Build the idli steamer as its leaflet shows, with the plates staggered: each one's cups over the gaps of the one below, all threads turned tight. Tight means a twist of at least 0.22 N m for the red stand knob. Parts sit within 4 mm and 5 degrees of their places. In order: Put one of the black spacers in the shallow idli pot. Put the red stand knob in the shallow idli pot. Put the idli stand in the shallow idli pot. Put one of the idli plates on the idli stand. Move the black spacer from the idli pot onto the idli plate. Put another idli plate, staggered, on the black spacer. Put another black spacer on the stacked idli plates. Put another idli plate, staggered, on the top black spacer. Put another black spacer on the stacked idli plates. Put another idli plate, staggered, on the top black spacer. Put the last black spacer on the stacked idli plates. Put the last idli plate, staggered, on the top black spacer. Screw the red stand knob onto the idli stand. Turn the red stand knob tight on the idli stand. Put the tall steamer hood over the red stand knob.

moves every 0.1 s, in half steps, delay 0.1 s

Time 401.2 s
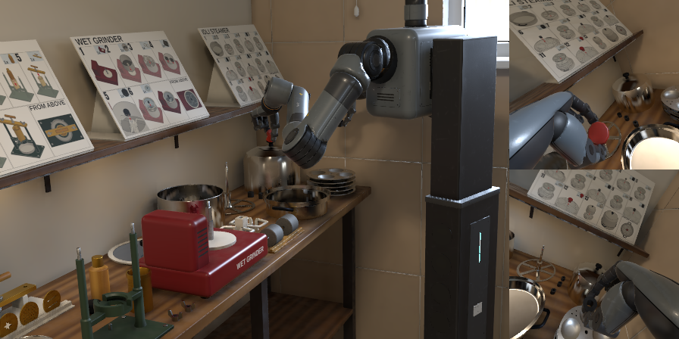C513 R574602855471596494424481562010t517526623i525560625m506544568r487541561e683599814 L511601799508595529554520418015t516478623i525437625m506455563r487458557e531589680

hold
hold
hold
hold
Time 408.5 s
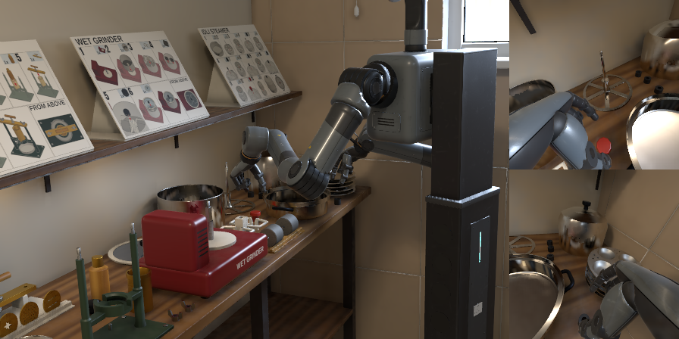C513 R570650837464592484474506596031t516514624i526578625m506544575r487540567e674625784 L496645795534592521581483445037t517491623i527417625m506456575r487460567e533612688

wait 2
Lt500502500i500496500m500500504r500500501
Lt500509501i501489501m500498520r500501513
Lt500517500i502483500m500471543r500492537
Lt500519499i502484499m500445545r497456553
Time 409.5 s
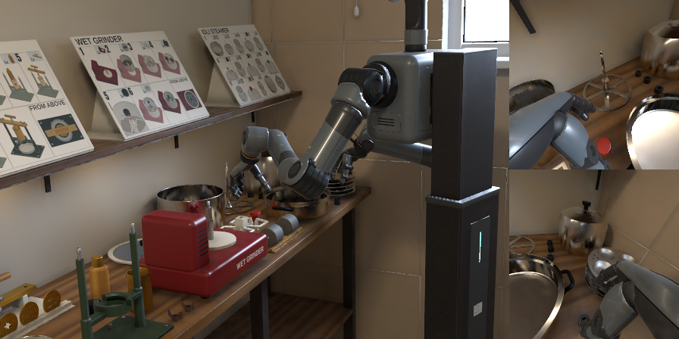C513 R570650837464592484474506596031t516514624i526578625m506544575r487540567e674625784 L496645795534592521581483444096t517512622i529396624m506399625r483403623e533612688

hold
R500494502500498498500t500496500i500505500 L497500504t500489502i499505501m500506500r500502499
R499482506500492498500t500490500i501511500 L492502513502498502500t500484502i499512501m500512500r501511500
R500464514503486496500 L482504528502494502500t500484501m500512500r501512500
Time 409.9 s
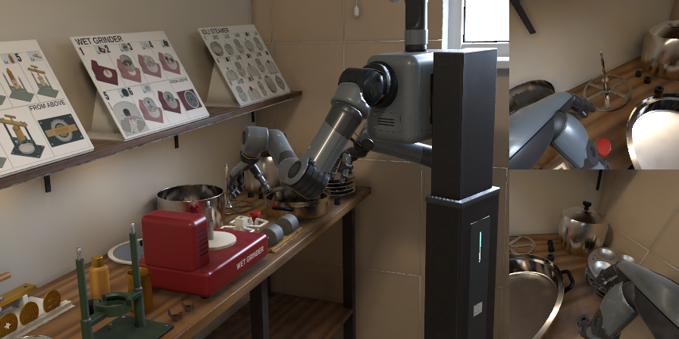C513 R570649838465592484473506596033t516512624i527580625m506544575r487540567e674625784 L495645796534592521582483445094t517508623i529398625m506396624r482398621e533612688

R498444524505478495500 L468508548501490504500t500489500i499511500m500512500r501511500
R498436526505474495500 L455512566503486509500t500491500i499511500m500512500r501511500
R499452520503480496500 L449514579504484511500t500494500i499510500m500511500r500505500
R498470512500488498500 L444514587504482511500t500492500i500502500m500501500r500505500
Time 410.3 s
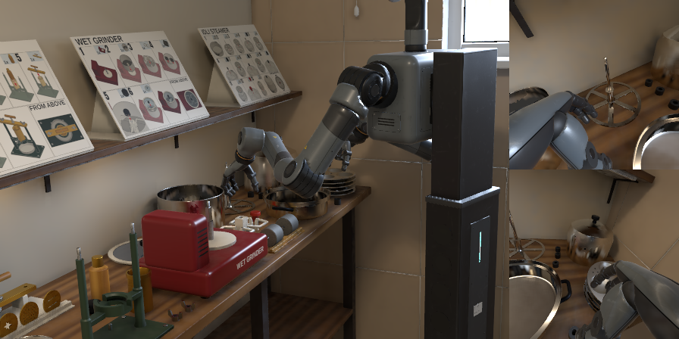C513 R570638842471594482458504591046t516504624i527589625m506544575r487540567e672625794 L487647807528593525587487452063t517492624i527413625m506412624r484413621e531614698

R499486506500494498500 L442514588506482511500t500498500i500501500m500501500r500501500
L447514583506484513500t500498500i500502500m500501500r500503500
L452512574504484511500t500493500i499507500m500505500
L463510559503488509500t500501500i500499500m500501500r500502500
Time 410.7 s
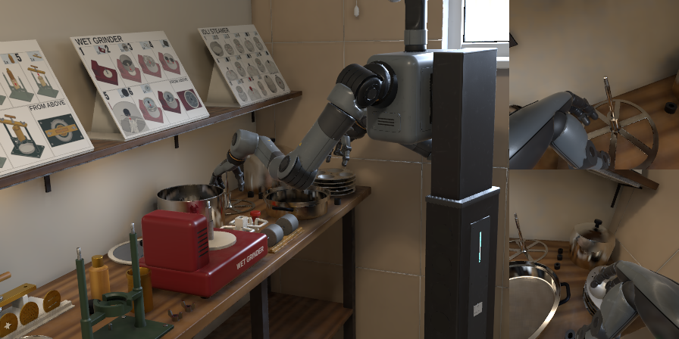C513 R570635843473594481454505589046t516504624i527589625m506544575r487540567e671625798 L475650826517593531593495462056t517488624i527416625m506415624r484415621e528614718

L476506539503492507500i500499500m500501500
R500500498 L487504520503494505500i500498500
L495502507
hold
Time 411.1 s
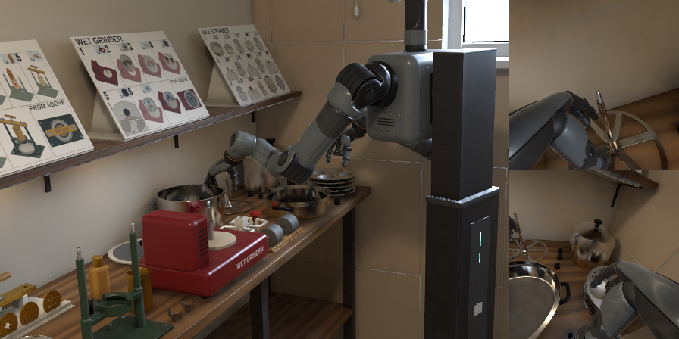C513 R570636843472594481454505589046t516504624i527589625m506544575r487540567e671625798 L470652834512593534595499468055t517488624i527416625m506417625r484417621e528612728

hold
hold
L501510506t500495500i500504500m500505500r500505500
L502520512
L503528521i500504500m500505500r500505500
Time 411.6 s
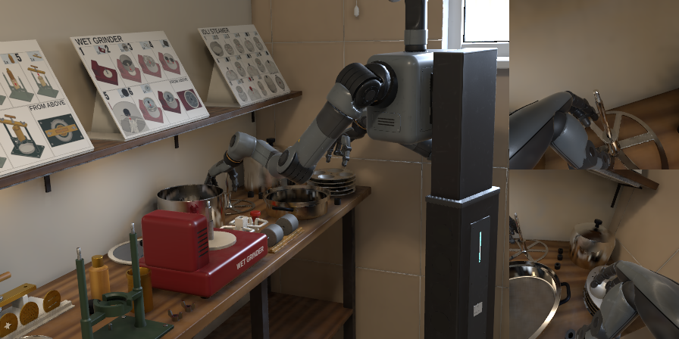C513 R570635843472594481454505589046t516504624i527589625m506544575r487540567e671625798 L470653835512593534595499468052t517487624i527418625m506419625r484419621e528612729

L504534525t500496500i500505500m500505500r500505500
L505532523t500496500i500505500m500505500r500505500
L505524517t500496500i499505500m500505500r500505500
L503512509t500496500i499506500m500505500r500505500
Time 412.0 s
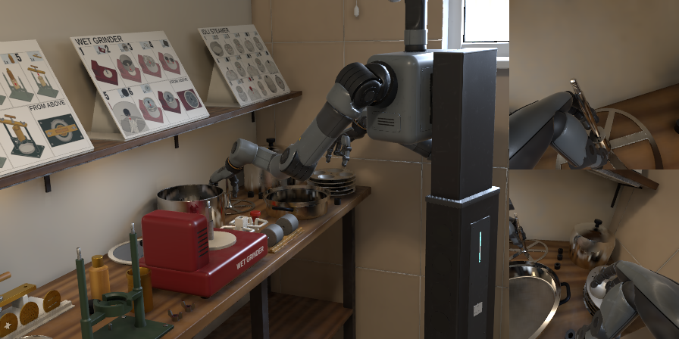C513 R570636843472594481454505589046t516504624i527589625m506544575r487540567e671625797 L471660840512593534595499468041t517482624i526424625m506425625r485425621e530611734

Lt500496500i499506500m500505500r500505500
Lt500495500i499506500m500505500r500505500
Lt500495500i499506500m500505500r500505500
Lt500495500i499506500m500505500r500505500
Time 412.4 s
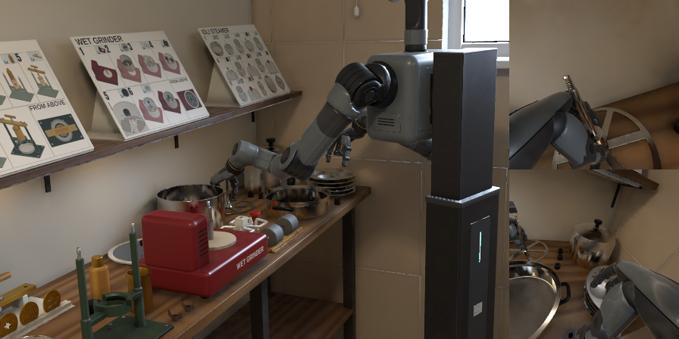C513 R570635843472594481454505589046t516504624i527589625m506544575r487540567e671625798 L471661840512593534595500468030t517477624i526431625m506431625r485431621e530611736

Lt500495500i499506500m500505500r500505500
Lt500495500i499506500m500505500r500506500
Lt500499500i499507500m500505500r500506500
Li499507500m500505500r501506500
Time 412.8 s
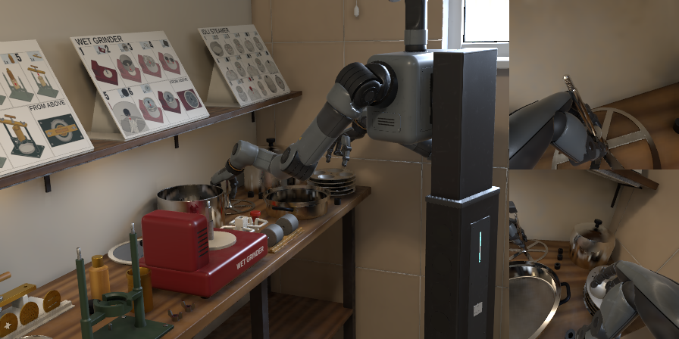C513 R570635843472594481454505589046t516504624i527589625m506544575r487540567e671625798 L471661840512593534595500468019t517473624i525438625m506437625r486437621e530611736

Lt500501499i499507499m500505500r501506500
Lt500494499i500504499m500501500r501507500
Lt501486497i500506498m500501499
Lt502479494i499508496m500502498
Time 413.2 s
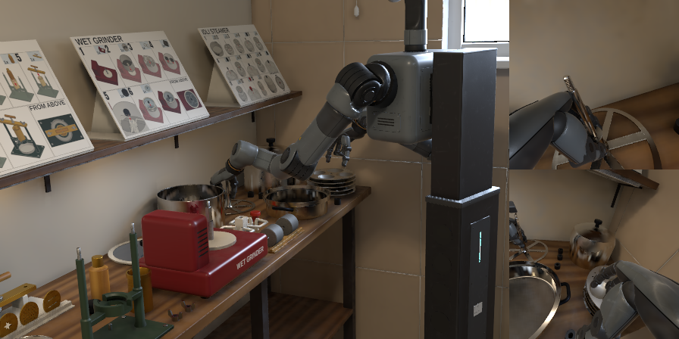C513 R570636843472594481454505589046t516504624i527589625m506544575r487540567e671625798 L471661840512593534595500468016t517474624i524443625m506440625r487445621e530611736

Lt502478494i499510496m500504498
L500496500i499512496m500506498
L500490500i499513496
L498484500i499513495m500507497
